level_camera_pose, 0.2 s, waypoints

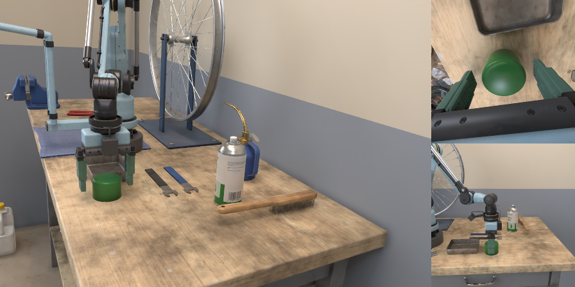R -224 355 788, 0 100 0, 88 0 48, 94. Camera 391, 2 30 95, 100 -7 0
R444589447500600500588500548094

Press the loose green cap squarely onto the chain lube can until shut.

R444592447
